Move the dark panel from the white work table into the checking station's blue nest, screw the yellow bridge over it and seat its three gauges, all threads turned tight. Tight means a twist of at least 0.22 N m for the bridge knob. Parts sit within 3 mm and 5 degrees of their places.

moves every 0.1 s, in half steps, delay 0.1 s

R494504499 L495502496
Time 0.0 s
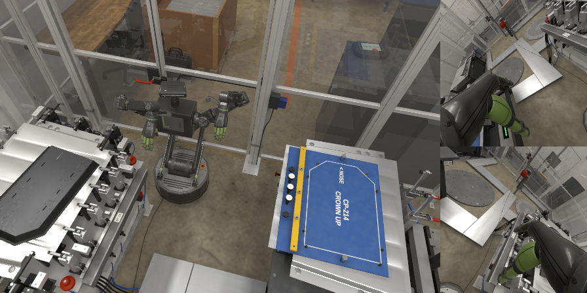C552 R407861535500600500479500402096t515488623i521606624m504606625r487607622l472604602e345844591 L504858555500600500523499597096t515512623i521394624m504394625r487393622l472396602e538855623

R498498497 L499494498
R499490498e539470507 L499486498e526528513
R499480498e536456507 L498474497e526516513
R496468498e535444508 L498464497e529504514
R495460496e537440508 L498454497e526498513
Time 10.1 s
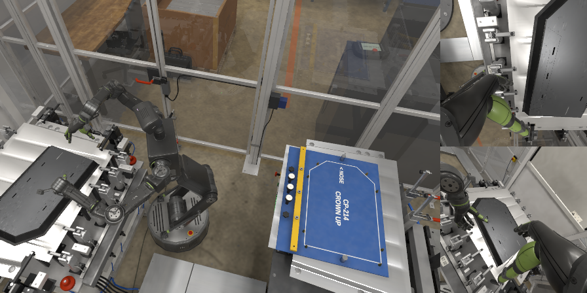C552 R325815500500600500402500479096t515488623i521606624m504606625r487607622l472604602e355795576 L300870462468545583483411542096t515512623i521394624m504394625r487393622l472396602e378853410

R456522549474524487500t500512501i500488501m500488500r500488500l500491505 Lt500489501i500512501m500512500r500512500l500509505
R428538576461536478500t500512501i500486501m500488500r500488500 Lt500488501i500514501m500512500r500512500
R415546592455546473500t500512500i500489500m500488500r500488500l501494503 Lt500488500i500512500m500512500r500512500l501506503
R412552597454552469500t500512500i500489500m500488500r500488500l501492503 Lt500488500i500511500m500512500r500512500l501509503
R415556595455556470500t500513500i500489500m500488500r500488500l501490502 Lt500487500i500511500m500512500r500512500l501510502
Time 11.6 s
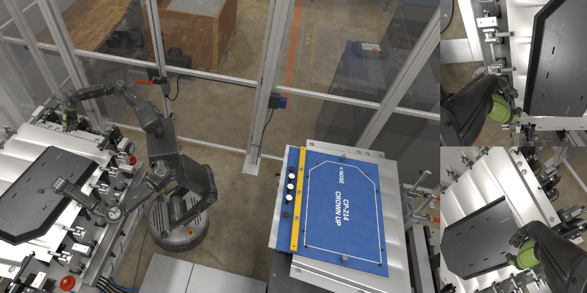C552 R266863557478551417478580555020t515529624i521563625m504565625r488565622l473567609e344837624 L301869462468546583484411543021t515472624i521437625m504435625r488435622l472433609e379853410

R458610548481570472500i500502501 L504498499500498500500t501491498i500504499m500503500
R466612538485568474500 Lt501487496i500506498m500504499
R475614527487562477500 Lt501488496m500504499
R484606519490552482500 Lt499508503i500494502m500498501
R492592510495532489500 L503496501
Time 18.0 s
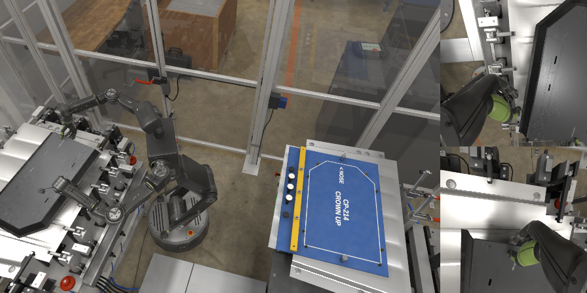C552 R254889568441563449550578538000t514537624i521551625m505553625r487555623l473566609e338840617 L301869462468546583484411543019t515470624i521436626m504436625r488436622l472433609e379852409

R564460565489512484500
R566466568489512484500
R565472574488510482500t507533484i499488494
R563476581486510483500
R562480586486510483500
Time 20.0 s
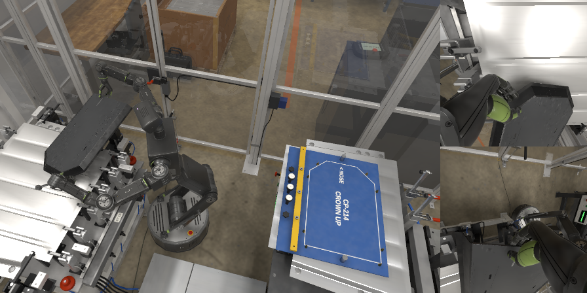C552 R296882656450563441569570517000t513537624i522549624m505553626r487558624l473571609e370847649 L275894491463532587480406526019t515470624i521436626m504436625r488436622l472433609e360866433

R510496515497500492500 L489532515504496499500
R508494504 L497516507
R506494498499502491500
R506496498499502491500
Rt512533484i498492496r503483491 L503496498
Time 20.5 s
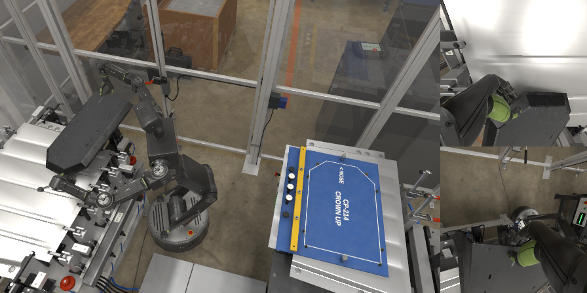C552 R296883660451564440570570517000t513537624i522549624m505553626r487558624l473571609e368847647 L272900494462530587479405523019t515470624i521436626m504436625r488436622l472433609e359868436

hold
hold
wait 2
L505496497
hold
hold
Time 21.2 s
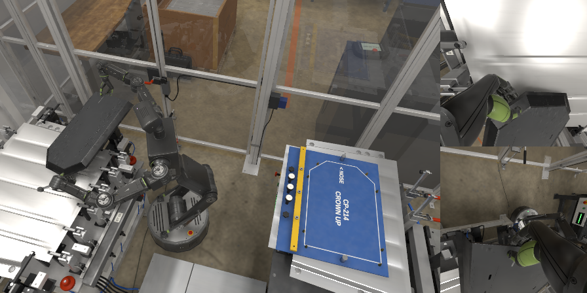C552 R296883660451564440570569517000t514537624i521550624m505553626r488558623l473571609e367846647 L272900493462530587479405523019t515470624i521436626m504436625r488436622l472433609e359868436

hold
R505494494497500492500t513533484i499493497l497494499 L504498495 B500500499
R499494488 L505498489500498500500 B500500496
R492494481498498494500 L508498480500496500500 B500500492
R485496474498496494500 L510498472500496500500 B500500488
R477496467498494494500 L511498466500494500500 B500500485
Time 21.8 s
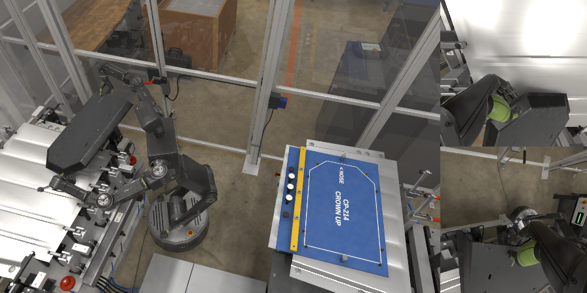C552 R296883660452564440570569517000t514537624i521550624m505553626r488558623l473570609e367846646 L272900493462530587479405523019t515470624i521436626m504436625r488436622l472433609e358869434

R474494462498494494500 L513498462500492500500 B500500483
R472494459498494494500 L514496457501492502500 B500500481
R468494457498494494500 L514496454501492502500 B500500479
R467496455498492494500 L513498452500492500500 B500500479
R468496457498492494500 L513498455500492500500 B500500479
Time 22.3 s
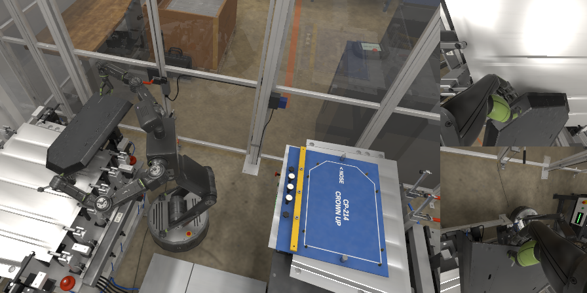C552 R296883660452564440570569517000t515537624i521550624m505553626r488558623l473570609e365844644 L272900493461530587479405523019t515470624i521436626m504436625r488436622l472433609e357870430

R473496460498494494500 L513498459500494500500 B500500481
R478496464498496494500 L512498465500494500500 B500500483
R487496470498498494500 L510498469500494500500 B500500486
R493496476498498494500 L509496477 B500500490
R500496483 L507496485500498500500 B500500494
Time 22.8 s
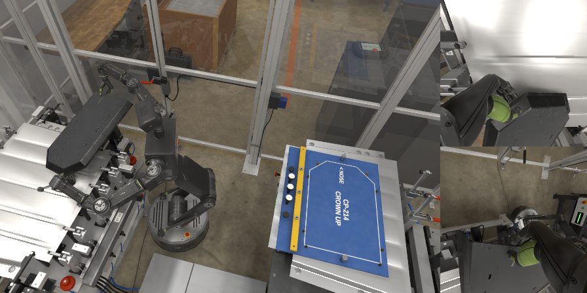C552 R296883660452564440570569517000t514537624i521550624m505553626r488558623l473570609e363843641 L272900493462530587479405524019t515470624i521436626m504436625r488436622l472433609e355870428

L505498494
R510496493t514533484m500491495r502483490
hold
hold
R505494497r500485491 L502500499
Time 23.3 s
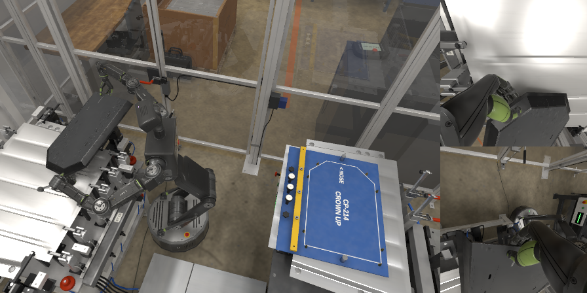C552 R295883660452564440570569516000t515537624i521550624m505553626r490558623l473570609e363843640 L272900494462530587479405524019t515470624i521436626m504436625r488436622l472433609e355870428

L494508502
L485518506500502500500
L475530513
L468538520500502500500
Ri499493498m500490495r501486492l496495500 L463544528500504500500
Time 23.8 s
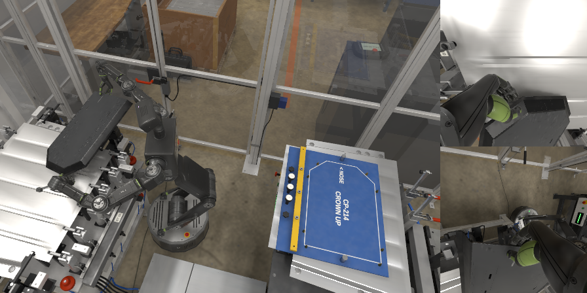C552 R295882661452564440570569517000t515537624i521550624m505554626r489558622l473570609e356843634 L267906497463530588479405524019t515470624i521436626m504436625r488436622l472433609e351873435

L462542533
L469528543
L477512548
L485502542
L492498530
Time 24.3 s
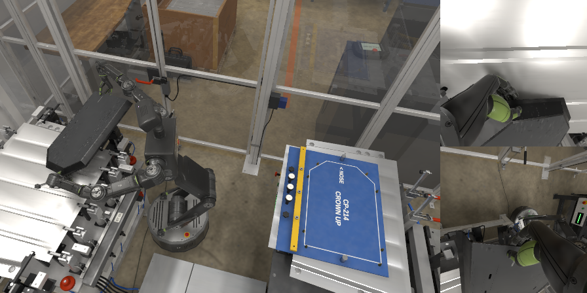C552 R294882661452564440570569517000t515537624i522550625m505554626r489559622l473570609e357843634 L258913508464530588479405524019t515470624i521436626m504436625r488436622l472433609e345873452

L496496515
Rt515533483i499492496m500490494r500487492l496494500 L499496506
hold
L504498499
L504498499t499495500i500506500m500505500r500505500l500505500
hold
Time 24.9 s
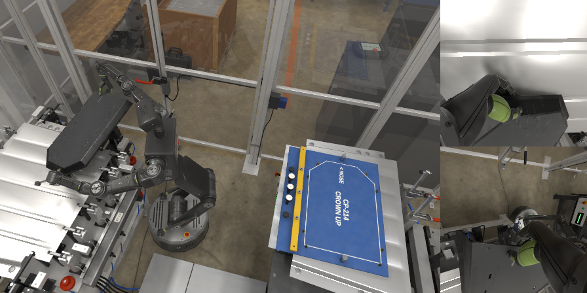C552 R294882661452564440570569517000t515537624i522550625m505554625r488559621l473570609e357843634 L257913511464530588479405524019t516471624i521436626m504436625r488436622l472433609e344873455

Ri498493497r500488493 Lt499495500i500507500m500505500r500505500l500505500
Lt499493499i500501499m500505500r500505500l500505500
Lt499492499i500501499m500505500r500505500l500505500
Lt499492499m500505500r500505500l500505500
Lt499492499m500506500r500506500l500505500
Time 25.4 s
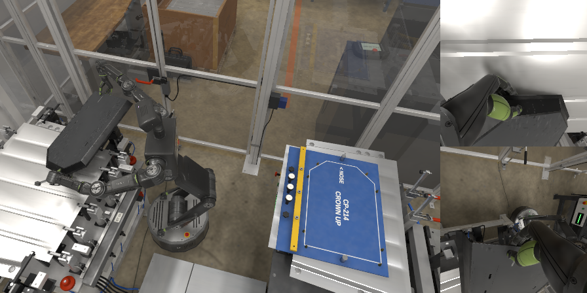C552 R294882661452563440570569517000t515537624i520550625m505554625r487560621l473571609e357843634 L257913511464530588479405524011t516467625i521438626m504445626r488444622l472442609e344873455

Ri500494497 Lt498492499l500504500
Lt498491499
Lt499491497i500506498m500502498r500502500l501503500
Lt500479492i499512496m500505497
Lt501469485i499518493m501508495
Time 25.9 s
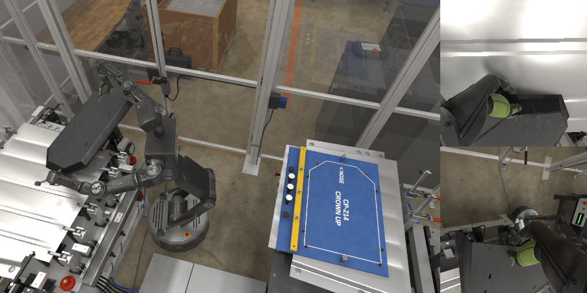C552 R294882661452563440570570517000t515537624i521551624m505554625r487560621l473571609e357843634 L257913511464530588479405524005t518464626i521438626m504448626r487450622l472447609e344873455

Lt500469484i499519493m501508496
L504496499t498475487
Lt496481490i499519493m500508496
hold
hold
R511490488 L508490497
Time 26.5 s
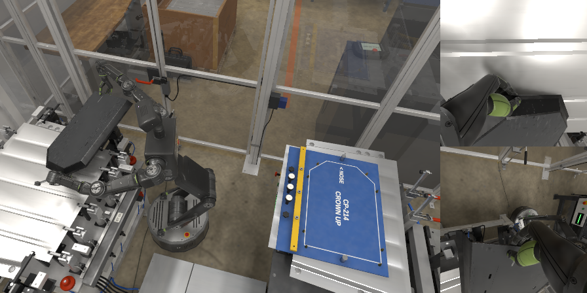C552 R294882661452564440570569517000t515537624i521551624m505554625r487560621l473571609e357843634 L257913510464530588479405524000t523452621i520440626m503451625r487450622l473448609e344873455

R511484488498502494500t515532484i500494498r502488494e538496534 L511480495e500498490
R512474482499502498500e551498543 L515468490501500502500e504504471
R514468481500500500500t515530485r501489494l496494500e540498526 L526460485504498502500t495482490i500520492r500501500l500501500e506504452
R514460471501498502500e534492518 L533444470503496505500e515496434
R514458461502496506500t512528486i499491496m500488494r500490495l498495500e546494524 L541444457503496505500e521496425
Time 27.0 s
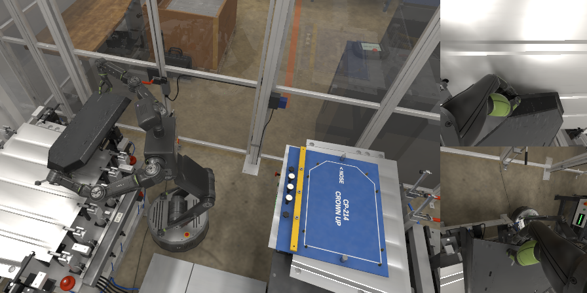C552 R295876658451563440567571519000t521540623i522553626m505555626r488558620l470565609e368841644 L261905507461529588481405523000t523451621i521439626m504453624r487451622l473449609e347872445

R517466457501496509500t508526487i498488495r501492496l500496500e551502528 L548452450503494505500e529502422
R517468454501494512500t505524488m500487493l503496500e550506526 L549450447505492507500e534498423
R519474453502492513500t503523489i498486494r501494497e550510524 L550458449505492507500e539498427
R519478453503492515500e548514520 L551464448506494505500t494482491i499522491m501503498e543500432
R518478451502492518500t500522490i500484494r500497499l501498500e544514521 L553464447506494505500e547500434
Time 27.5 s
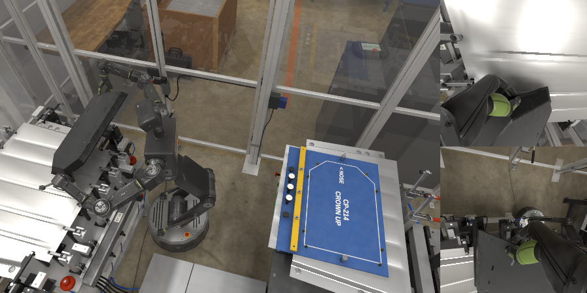C552 R299870646447559439556578526000t524543623i520556626m504554625r489554617l473560609e382843652 L274895493454525585483403519000t523451621i521439626m504454623r487451622l473449609e359871423

R518478449504490519500 L552466445506492508500e553498439
R520480448504490519500t499521490r500498499 L551470448506492508500e554494444
R520484448502492518500 L551472448505492507500
R523486448503492515500t497521490i497483493r500498499l500499500 L553472447505494507500
R520484448503492515500 L553472447506494505500
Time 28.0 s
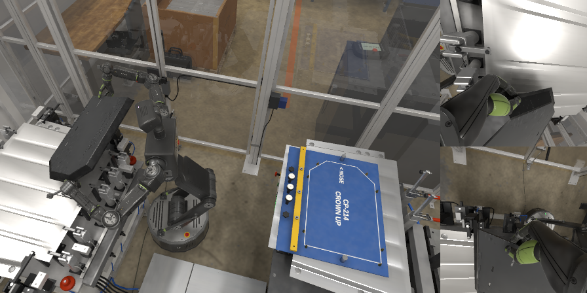C552 R304866633442552437540585534000t524543623i522556627m504553625r488554617l473559609e392847656 L287888478446519582488402515000t523450621i521439626m504452624r487451622l473449609e375870407

R519488450502494513500t495521490r500499500 L548476450505494504500
R517490454501494509500 L543476456502496503500
R514490464502496506500 L535482466502498503500
R509492474501498504500t494520490i499482492l500499500 L525486476t493483491
R506494484 L514492488503500501500
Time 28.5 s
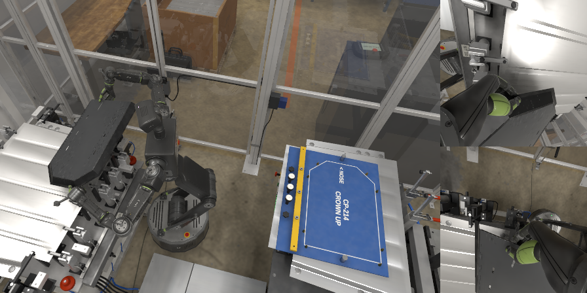C552 R307864623440548436531588537000t523543623i521556627m504553625r488554618l473558609e395849658 L297884467442516580490401513000t523450621i521439626m504452624r487451622l473449609e389867399

hold
Rt492520490
hold
hold
Rt491521490m501488493r500500501l499499500 B499501503
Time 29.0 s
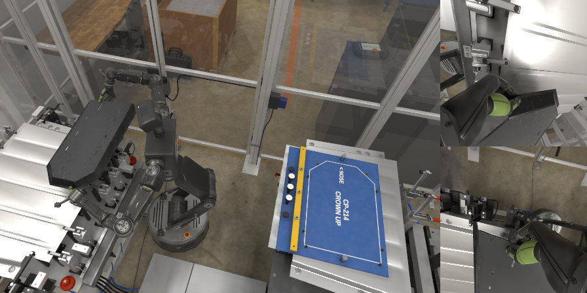C552 R307864622440548436531588537000t522543623i523556626m504553625r488554618l473557609e395849658 L298883467442516580490401512000t523450621i522439626m504451625r487451622l473449609e389867399

B497502510
Rt490520490 B494503517
L503494501 B491505524
Rr500498499l500499500 B489507530
B487508537
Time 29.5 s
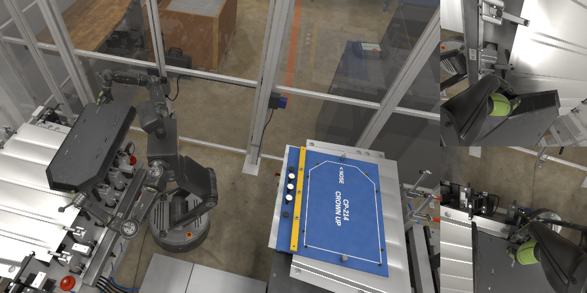C552 R304865612445548431528588539000t519543623i524556626m506554625r488555619l472556609e390849653 L306883456436516575489401512000t523450621i522439626m504451625r487451622l473449609e402867395

Lt493484491i498523490m500508495 B485508543
B482509550
Rt491520490i496482492m499487492r501498500l500498500 B480510555
B479512560
B477513565
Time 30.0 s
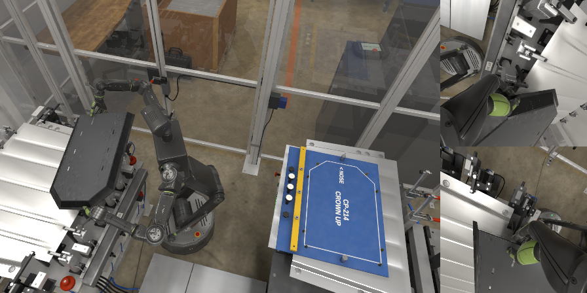C552 R301864583459548422520588543000t518543623i521556626m506554625r489554619l472554609e377849640 L332883430423516562487401509000t521450621i516439626m502451624r487451622l473449609e438867388

Ri499480491r500499500l501498500 Lt494486493 B475513570
B474513573
B473514577
Ri502479491m499486492l500499499 B471515580
R504496499498498501500 Lt493486492i504524490 B470515582
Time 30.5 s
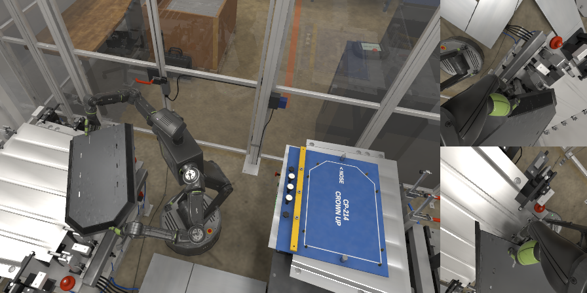C552 R305865540482548414507588547000t516543623i518556626m506554625r489554620l473553609e363849616 L378883401409516538485401505000t521450621i516439626m502451624r487451622l473449609e492867391

B470515582
Ri499480491 B470516585
B470516585
Lt491486493 B469515585
Ri503479490l502498500 B469515584
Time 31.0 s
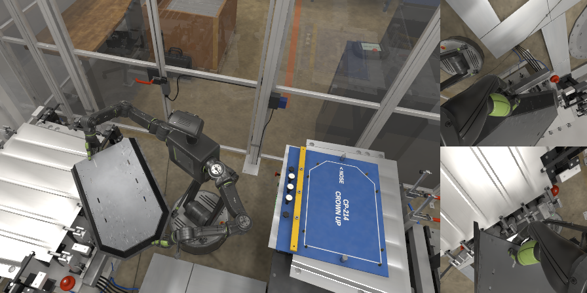C552 R325864495510547412492588547000t515542623i516555626m506554625r489554620l472554609e356849586 L437883386402516508484401500000t522450621i518439626m502451624r487451622l473449609e548867412

B470515583
B472515579
Ri501480491r500499500 B472514578
B473514576
B474513572
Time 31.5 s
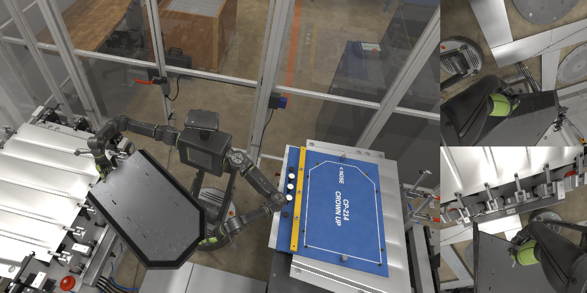C552 R355864460536547419478588542000t515542623i519555626m507554625r488554620l473554610e358849556 L495883390404516478485401495000t522450621i518439626m502451624r487451622l473449609e593867447

B476513568
Lt490486493 B478512564
B479511558
R502498499500500500500 B481510552
B484509547
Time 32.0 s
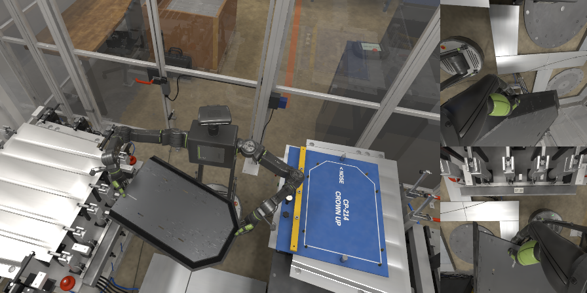C552 R385864441553547430469588536000t515542623i519555626m507554625r488554620l473554610e365849534 L537883404411516456486401492000t522450621i518439626m502451624r487451622l473449609e619867483

Rt495520491m498485492l501497499 B486508541
R500498500500500500500 Lt489487493m503508496 B488507534
B490506528
Rm496484491 B493505521
B495503514
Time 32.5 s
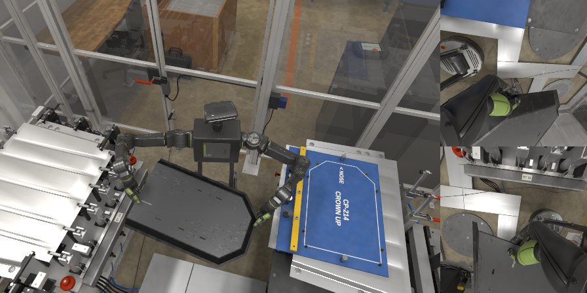C552 R403864433562547437465588531000t515541623i520554626m508554625r489554620l473553609e371849523 L558883416417516446487401491000t523450621i519439626m505450625r487451622l473449609e630867504

R501496502500500500500 B497501507
Lt487487493 B500500504
Rt496520491m498485491l501497499 B503500507
B506500513
B509501521
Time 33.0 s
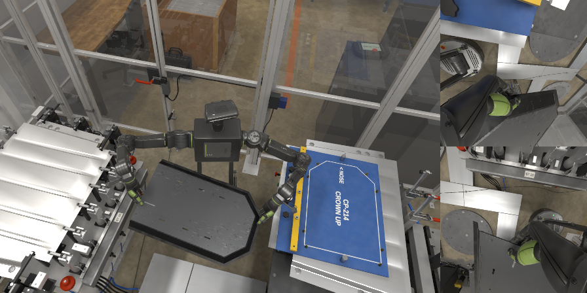C552 R406864430564546438464589530000t515541623i519555626m504553625r489554620l473552609e372850519 L562883417419516443487401490000t523450621i519439626m505450625r487451622l473449609e631867507

Ri500480491m501488493 B511501528
R507496500 L500496500 B514501534
B517501540
Rm499486492l500498499 B519502546
B521502552
